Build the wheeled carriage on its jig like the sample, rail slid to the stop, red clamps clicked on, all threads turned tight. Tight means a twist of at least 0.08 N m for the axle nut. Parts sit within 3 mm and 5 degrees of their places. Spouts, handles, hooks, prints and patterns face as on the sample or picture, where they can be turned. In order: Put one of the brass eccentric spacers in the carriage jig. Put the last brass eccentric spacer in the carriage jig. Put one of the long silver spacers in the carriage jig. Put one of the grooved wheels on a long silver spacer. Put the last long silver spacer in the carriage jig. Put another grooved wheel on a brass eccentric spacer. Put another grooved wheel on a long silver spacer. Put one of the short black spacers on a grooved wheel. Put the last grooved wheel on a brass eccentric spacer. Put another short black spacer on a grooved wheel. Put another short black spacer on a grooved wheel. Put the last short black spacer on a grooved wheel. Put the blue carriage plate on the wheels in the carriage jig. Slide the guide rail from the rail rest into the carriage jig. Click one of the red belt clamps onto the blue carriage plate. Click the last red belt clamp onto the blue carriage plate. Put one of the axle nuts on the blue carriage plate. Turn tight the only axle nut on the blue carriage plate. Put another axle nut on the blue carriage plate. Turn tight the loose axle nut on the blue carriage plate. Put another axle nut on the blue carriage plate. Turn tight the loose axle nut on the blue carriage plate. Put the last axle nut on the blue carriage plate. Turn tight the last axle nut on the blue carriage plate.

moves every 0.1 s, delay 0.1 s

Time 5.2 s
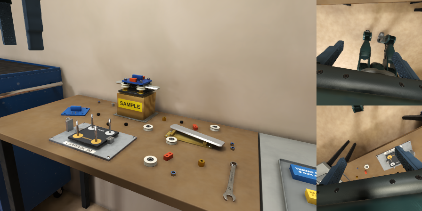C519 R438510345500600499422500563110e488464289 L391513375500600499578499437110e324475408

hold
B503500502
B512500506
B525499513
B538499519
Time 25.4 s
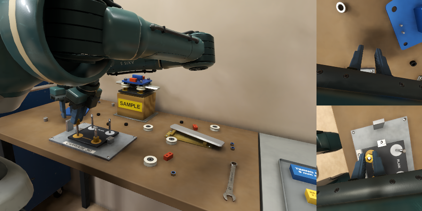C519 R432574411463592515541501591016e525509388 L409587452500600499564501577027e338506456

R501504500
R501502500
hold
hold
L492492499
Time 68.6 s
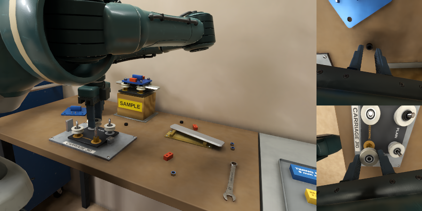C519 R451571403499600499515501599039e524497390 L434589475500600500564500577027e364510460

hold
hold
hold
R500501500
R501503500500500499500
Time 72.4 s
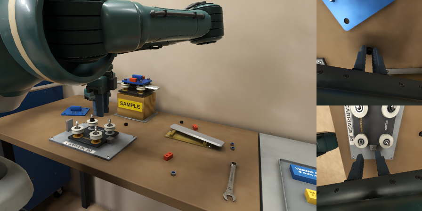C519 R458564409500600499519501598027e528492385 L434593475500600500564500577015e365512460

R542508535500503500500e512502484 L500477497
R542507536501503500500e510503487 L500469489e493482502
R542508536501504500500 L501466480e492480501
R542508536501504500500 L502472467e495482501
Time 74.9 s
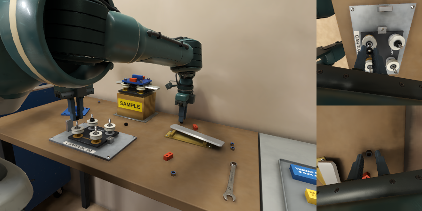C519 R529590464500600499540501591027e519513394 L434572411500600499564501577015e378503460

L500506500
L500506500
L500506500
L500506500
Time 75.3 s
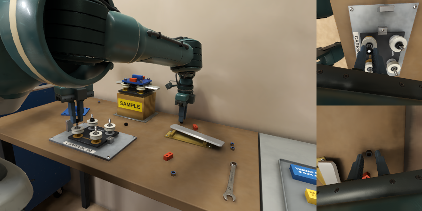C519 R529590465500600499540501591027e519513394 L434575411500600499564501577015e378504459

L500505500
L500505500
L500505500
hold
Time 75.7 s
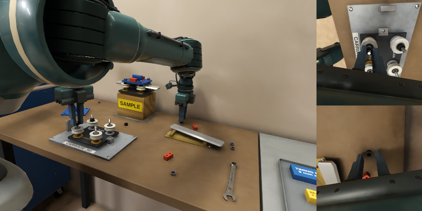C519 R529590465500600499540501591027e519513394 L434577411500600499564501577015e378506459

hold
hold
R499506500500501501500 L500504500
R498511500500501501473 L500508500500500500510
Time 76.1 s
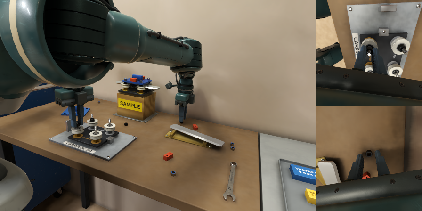C519 R529590465500600499541501591027e519513394 L434578411500600499564501577015e378506459

R498509500 L500506500500500500508
hold
hold
hold
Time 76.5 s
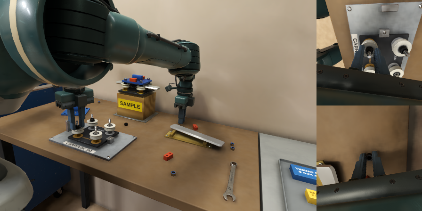C519 R529593464499600499541501591015e517515394 L434580411500600499564501577023e378507459

hold
R500488500 L499488500
R498476498 L498476501500499500503
R492467493e517474491 L492472505500497500500e488480503
R484468486e521472485 L484477511500495500500
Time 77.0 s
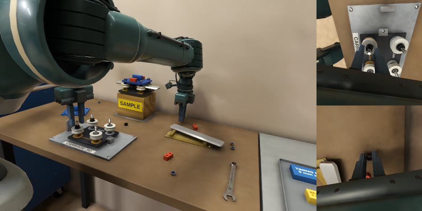C519 R529588464499600500541501591015e520512393 L434575411500600499564501577026e377505460

R473474477e524476480 L477486521500491500500
R465484470e523485477 L472497531500488500500e477496501
R460491466499500501500e519489479 L473504541500486500500e450500497
R458494465 L475506548499485499500e448504494
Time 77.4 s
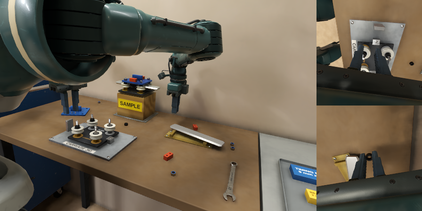C519 R518577456500600500541500591015e529502384 L425569420499600500554500584026e364499461

R457494465 L477507552500484499500e456502492
R458495464 L480509552500484500500
R459495464 L482509552500484501500
R458495464 L483509552500485501500
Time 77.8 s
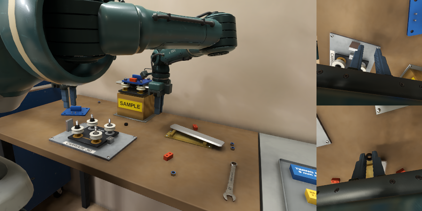C519 R500574442499600500541501591015e534498377 L417572442501600499533501594026e344500458

R458495465 L483509553501485500500
R458495465 L483509553501484500500
R458495465 L484509550500485500500
R458495464e491495511 L486509547500486500500
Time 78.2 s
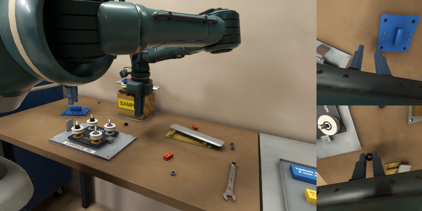C519 R482572427499600500541501591015e534496376 L410576465500600499510501599026e338502456

R458494464 L489510536501489500500e500502500
R458494465 L493510522501493500500e503502501
R460495466 L497506510e503501501
R465498469 Le500500500
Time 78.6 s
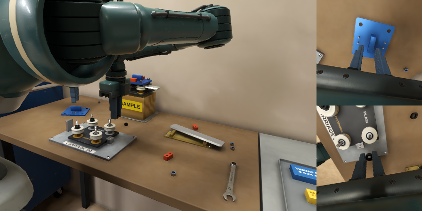C519 R463569413499600500541501591015e530494382 L406580481500600499494501600026e338503456

R475504478
R485509487
R493508495
L500500500
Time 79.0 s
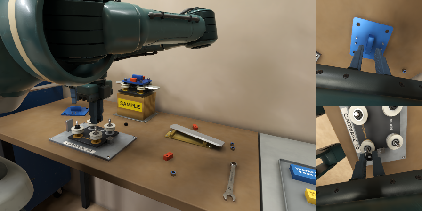C519 R452570403499600499541501591015e524496390 L406581481500600500494500600026e338503456

hold
hold
R500501500
R501503500500500499500
R501505500
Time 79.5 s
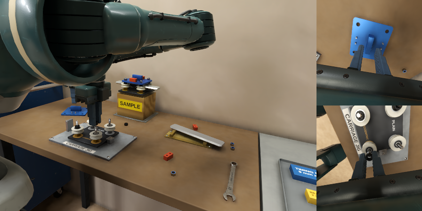C519 R451571403499600499541501591015e524496390 L406581481500600500494500600026e338503456

R500506500
R500506499
R500506500
R500505500
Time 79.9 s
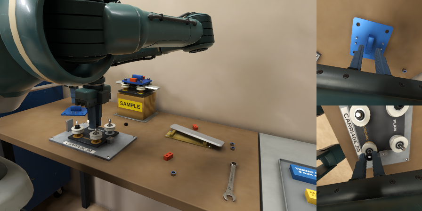C519 R451574403499600499541501591015e523498391 L406581481500600500494500600026e338503456

R500506500
R500506500
R500506500
R500504500
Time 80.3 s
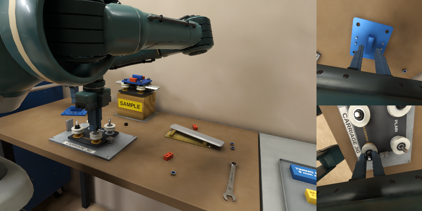C519 R451576403499600499541501591015e523499391 L406581481500600500494500600026e338503456

R501502500
hold
hold
R500505500
R501508500500500500510
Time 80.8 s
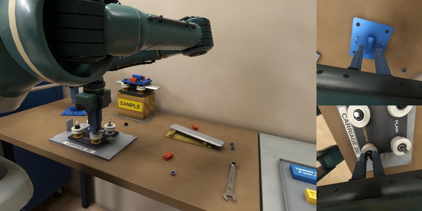C519 R451577403499600499541501591015e523500391 L406581481500600500494500600026e338503456

R501506500500500500509
R500502500
hold
hold
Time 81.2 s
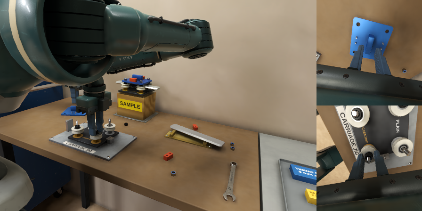C519 R451579403499600499541501591024e523501391 L406581481500600500494500600026e338503456

hold
R500488500
R500476501500500500503
R502472509
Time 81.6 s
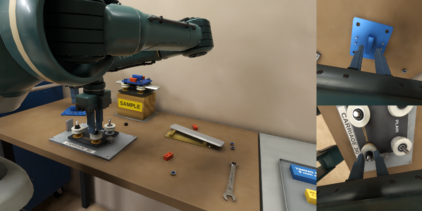C519 R451576403499600499541501591024e523500391 L406581481500600500494500600026e338503456

R506476518
R511484532
R514492543
R516499550
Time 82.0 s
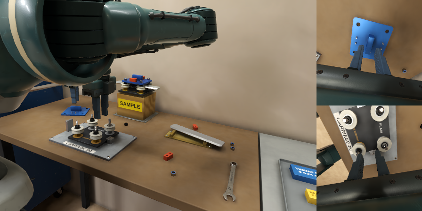C519 R455568413499600499541501591027e524495389 L406581481500600500494500600026e338503456

R517504552
R517510552e492505508
R517514551e488507511
R516519547
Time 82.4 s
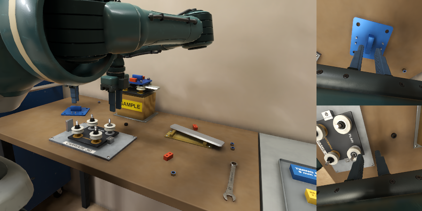C519 R463570434499600499541502591027e523496391 L406580481500600500494500600026e338503456

R514523542
R510529530
R505534517
R502532507
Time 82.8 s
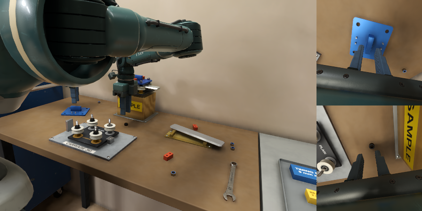C519 R468581449499600498541502591027e518502396 L406581481500600500494500600026e338503456

R500525501
R500513500
R500504500501500500500
hold
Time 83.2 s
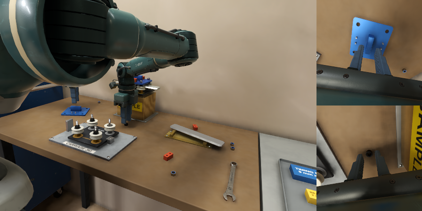C519 R469589450499600499541501591027e515508397 L406581481500600500494500600026e338503456

hold
R500504500500499500500
R500507500
R500508499
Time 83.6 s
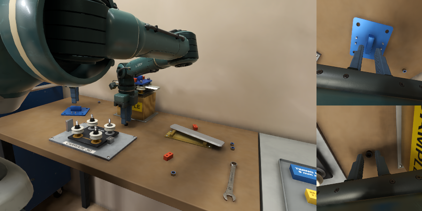C519 R469590450499600499540501591027e516508397 L406581481500600500494500600026e338503456

R500506499
R499504500
hold
hold
